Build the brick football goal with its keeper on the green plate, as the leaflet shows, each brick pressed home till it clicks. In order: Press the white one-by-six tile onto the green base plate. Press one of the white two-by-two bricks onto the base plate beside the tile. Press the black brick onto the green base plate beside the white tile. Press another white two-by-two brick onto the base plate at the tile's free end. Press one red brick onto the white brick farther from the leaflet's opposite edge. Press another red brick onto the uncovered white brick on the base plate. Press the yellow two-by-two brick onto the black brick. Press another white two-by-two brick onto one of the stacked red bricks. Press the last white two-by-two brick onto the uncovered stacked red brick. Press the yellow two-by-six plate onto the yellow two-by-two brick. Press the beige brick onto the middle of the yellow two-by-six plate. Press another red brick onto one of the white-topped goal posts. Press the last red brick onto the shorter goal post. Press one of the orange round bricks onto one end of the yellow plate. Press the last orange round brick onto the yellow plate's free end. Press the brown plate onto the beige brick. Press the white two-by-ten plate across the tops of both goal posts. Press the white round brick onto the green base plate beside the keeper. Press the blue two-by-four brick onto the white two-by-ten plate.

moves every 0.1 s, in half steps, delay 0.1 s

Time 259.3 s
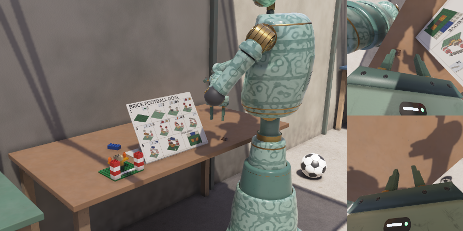C516 R575653853500600500506500600034e634567824 L563648721500600499408500539050e550596649

L536568558502496500500
L525566540
L516558523502498500500
L507544512
L502530502
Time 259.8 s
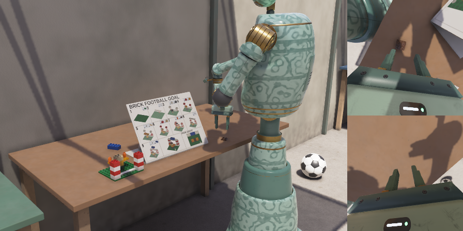C516 R575653853500600500506500600034e634567824 L569663731500600499407500537050e558599659

L500516500
L500508500
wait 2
L500500498
hold
L502502498
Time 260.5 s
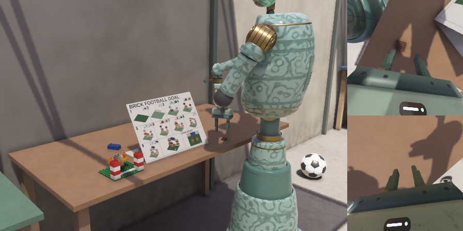C516 R575653853500600500506500600034e634567824 L569666731500600500407500537050e560600660

L506508494
L511518489500502500500
L513522487
L513522489498502502500
L508526493
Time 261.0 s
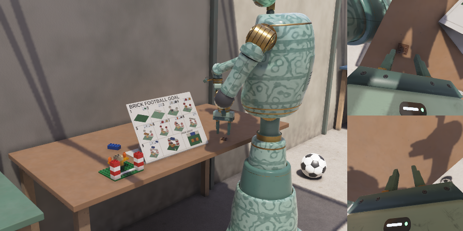C516 R575653853500600500506500600034e634567824 L571670729500600500407500537050e561601658

L502528498
L500522500
L500516500
L500512500
L500510498
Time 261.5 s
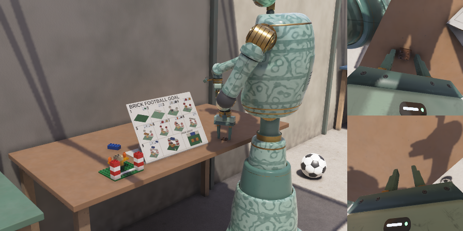C516 R575653853500600500506500600034e634567824 L572676729499600499407500538050e563602660

hold
hold
L502502498500500500500
L502498498
hold
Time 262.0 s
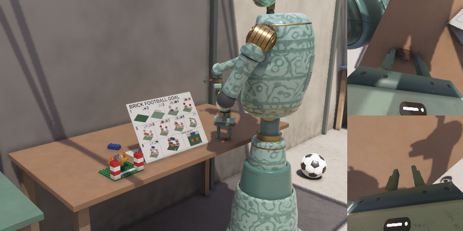C516 R575653853500600500506500600034e634567824 L572677729500600500408500538050e563602659

L500498500
L500498500500500500471
hold
hold
hold
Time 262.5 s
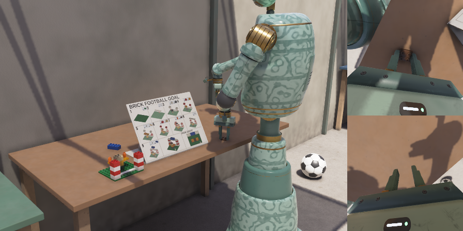C516 R575653853500600500506500600034e634567824 L572676729500600499408500538031e563602659

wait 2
L498482498
L496466494
L484458477500504500500
L469458456500506500500
L453468435500508500500
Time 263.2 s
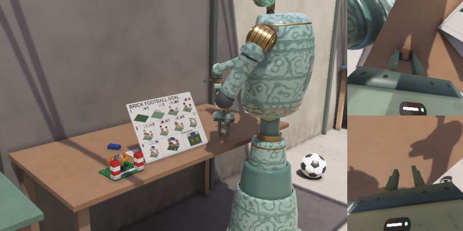C516 R575653853500600500506500600034e634567824 L568668724499600500409499540031e559601652

L445478422500510500500
L440486416500512498500
L438492414498512498500
L438498412498512500500
L442500416500510500500
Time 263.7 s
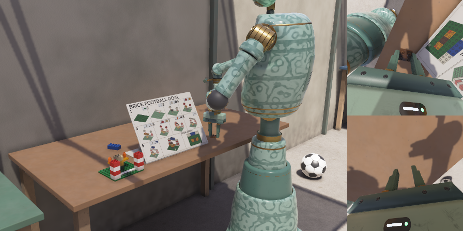C516 R575653853500600500506500600034e634567824 L552665701500600500413500550031e549595630

L449502427500510500500
L458502441500508500500
L471500458500506500500
L482498473
L491498489
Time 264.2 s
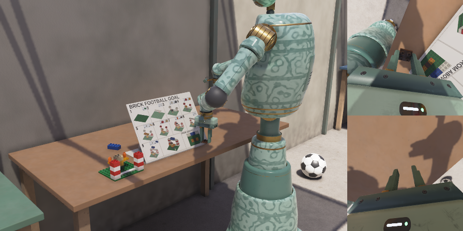C516 R575653853500600500506500600034e634567824 L542665687500600500417500556031e547590618

L498500498
L500500500
hold
hold
B503505500
B508512500
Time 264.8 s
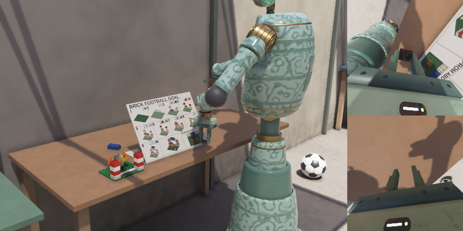C516 R575653853500600500506500600034e634567824 L541665686500600500417500556031e546589616

B514520499
B519528499
B523534499
B526538499
B528540498
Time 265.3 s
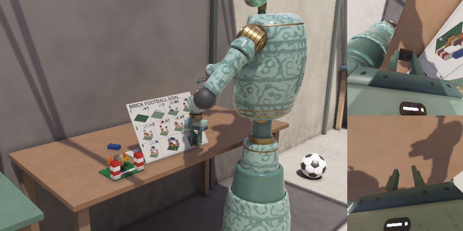C516 R561653843500600500506500600034e622567815 L527665677500600500417500556031e534589608

B528540498
B526538499
B523535499
B520529499
B516522499
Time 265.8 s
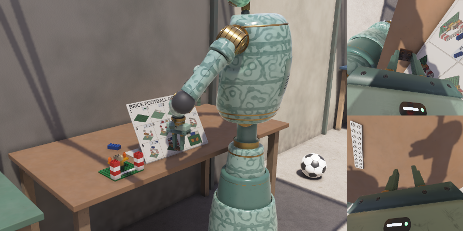C516 R541652829500600500507500600034e601567801 L506665663500600500417500556031e512589594

B510515500
B504507500
hold
hold
hold
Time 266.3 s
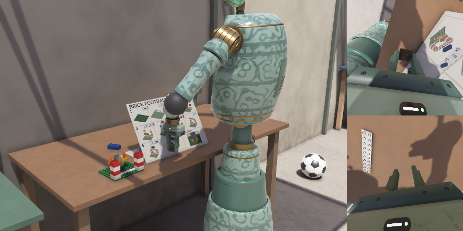C516 R536652826500600500507500600034e594567796 L501665659500600500417500556031e505589589

hold
hold
hold
hold
hold
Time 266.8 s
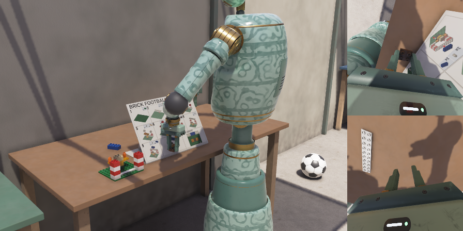C516 R536653826500600500507500600034e595567796 L501665659500600500417500556031e505589590

hold
L498484498
L494468496
L481454491500502500500
L467448483500504500500
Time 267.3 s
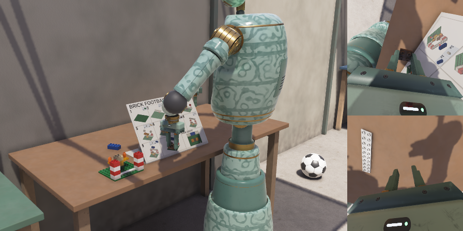C516 R536653826500600500507500600034e595567796 L499659658500600500418499557031e503586588

L448446474500504500500
L431446467500506498500
L423454464500508498500
L419462462500506500500
L417470460498506500500
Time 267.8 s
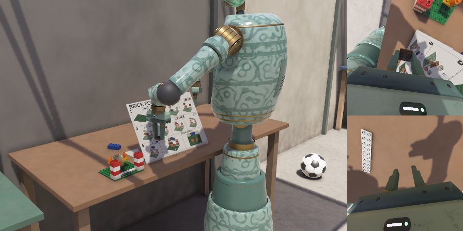C516 R536653826500600500507500600034e595567796 L480646650500600501421500562031e497575580

L417476458498508500500
L415482458500508500500
L415488458500506500500
L413496459500508502500
L415506458500508502500
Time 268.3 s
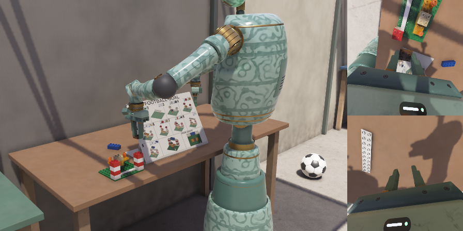C516 R536653826500600500507500600034e595567796 L456642638501600500426501567031e494570579

L417518460500506502500
L421530462500506502500
L438540471500506502500
L460548481
L481542489500502502500
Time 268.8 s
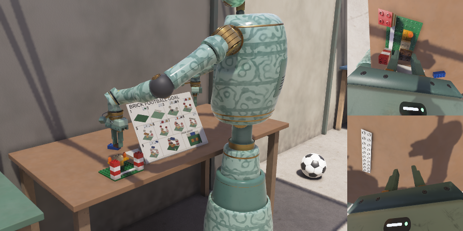C516 R536653826500600500507500600034e595567796 L439649630501600500430500571031e492571585

L494532496
L500522500
L502512500
L502506500
hold
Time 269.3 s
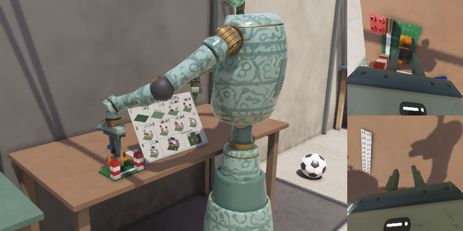C516 R536653826500600500507500600034e595567796 L437656629500600500430500571031e492575590

hold
L500500500
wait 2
L508496501
L514492503
L512494501
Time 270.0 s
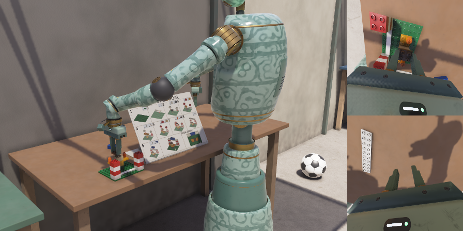C516 R536653826500600500507500600034e595567796 L438656629500600500430500571031e493574588

L508498499
hold
L502500500498500500500
L502500500
hold
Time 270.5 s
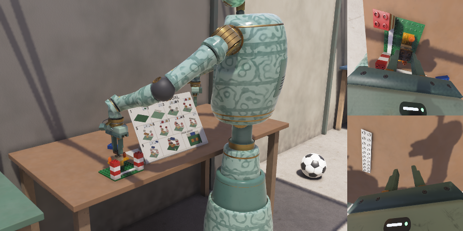C516 R536653826500600500507500600034e595567796 L439656629500600499430500571031e493574588

hold
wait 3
L500508500
L500514500
L502512500
L502510500
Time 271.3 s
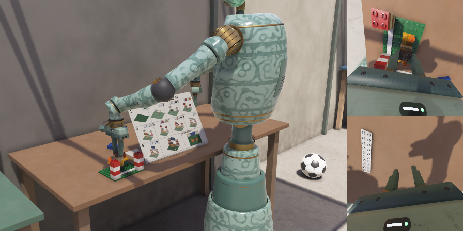C516 R536653826500600500507500600034e595567796 L439658629500600499430500571031e493575589

L500514500
L500516500
L500518500
hold
hold
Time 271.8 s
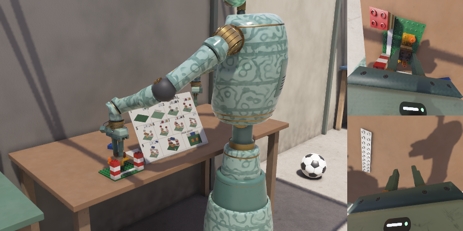C516 R536653826500600500507500600034e595567796 L439660630500600499430500571031e493576590

hold
L502504498
L502500498502500500519
L502498500
hold
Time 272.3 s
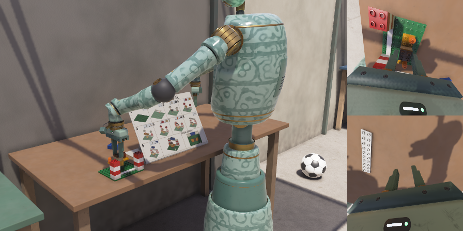C516 R536653826500600500507500600034e595567796 L439660630500600500430500571050e493576590

hold
L500496500
L500488498
L500476498
L500460500
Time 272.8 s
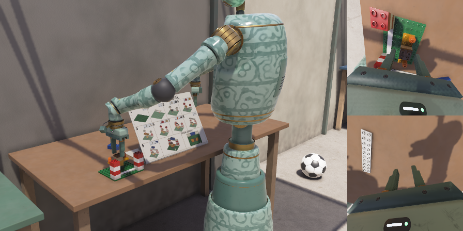C516 R536652826500600500507500600034e595567796 L439657630500600500430500571050e493575588

L500454500500500500460
L500474500500500500460
L498498500500500500461
L498514502
L500518502
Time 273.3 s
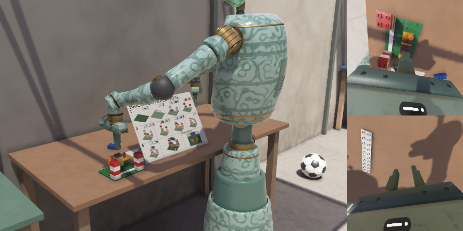C516 R536653826500600500507500600034e595567796 L439652630500600500430500571000e493573586

L502518500
L500518500
L500518500
L500516500
L500512498
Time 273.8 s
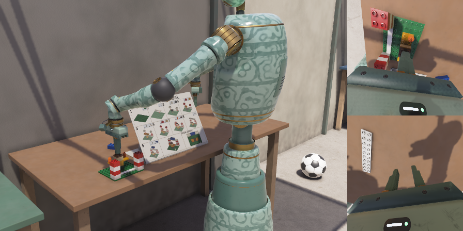C516 R536653826500600500507500600034e595567796 L439657630500600500430500571000e493575589

L502510498
hold
hold
L502514498
L502518498
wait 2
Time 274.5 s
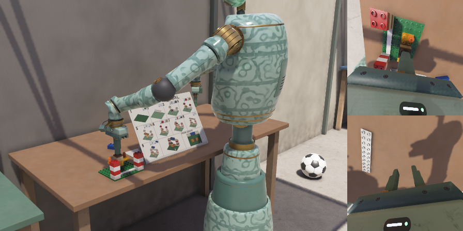C516 R536653826500600500507500600034e594567796 L439657630500600501430499571000e493575589

L502522498
L502526498
hold
hold
hold
R491502491500504500500 L502510498
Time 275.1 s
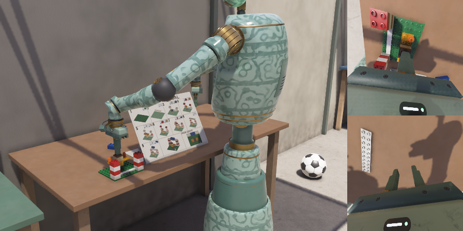C516 R536653826500600500507500600034e594567796 L439657630500600501430499571000e493576590

R489504483500508500516 L502496498
R486504473500514500500 L502488498
R483502465500518500500 L502480500
R479504458500520500500 L502476500
R476508452500524500500 L500472500500500500534
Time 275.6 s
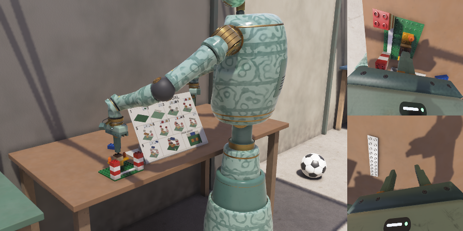C516 R532654819500600500519500598050e594568796 L439654630500600500430500571000e493575588

R474510448500526500500 L500462500
R474510448500526500500 L500448500
R474510450500526500500 L500436500
R474514450500526500500 L502432498
R474520450500524500500 L500438500
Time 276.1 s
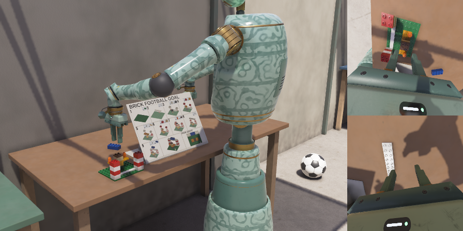C516 R525657805500600500542500591050e591572793 L439641630499600500430499571034e492570583

R476526452500522500500 L500450500
R481530459500520500500 L500464500
R486532471500516500500 L502476500
R493528483500508500500 L500488500
R497522492500504500500
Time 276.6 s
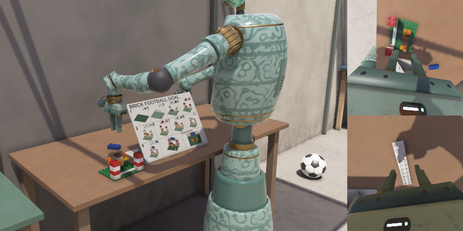C516 R519665794500600500558500581050e584578788 L439630630500600500430500571034e491564579

R498512496
R500506500 L502500500
R500502500
hold
hold
R505516492500502500500
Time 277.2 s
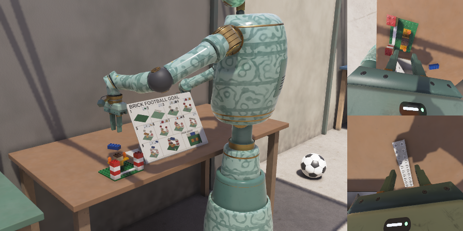C516 R519667794500600500559500581050e583579787 L439630630500600500430500571034e491564579

R511532485
R509536489500502500500
R506532498
R502524500
R500516500
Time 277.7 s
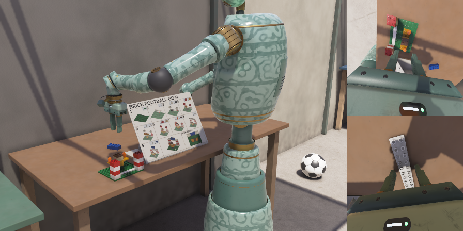C516 R520675792500600500560500580050e582583784 L439630630500600500430500571034e491564579

R500512500
R500510498
R500512500
hold
hold
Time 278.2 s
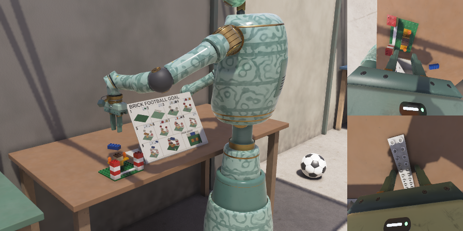C516 R520676792500600501560500580050e581584782 L439630630500600500430500571034e491564580

R502504500
R502496500
hold
R500496498
R500496498498500500471
hold
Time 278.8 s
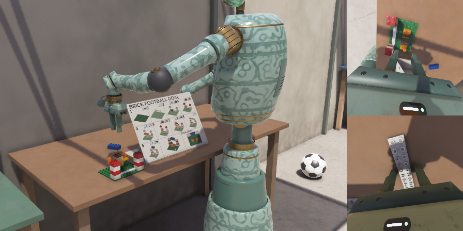C516 R520676792500600500560500580050e582583783 L439630630500600500430500571034e491564579

R500500500500500500500
hold
hold
hold
R500488500
R500474502
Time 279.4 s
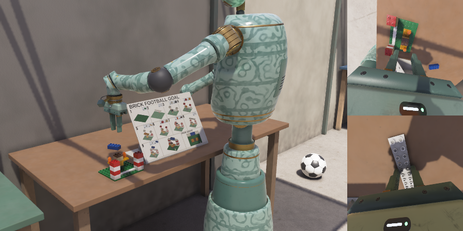C516 R520676792500600500560500580031e582583783 L439630630500600500430500571034e491564579

R500458502
R502444500
R502432500
R500428500
R500434500
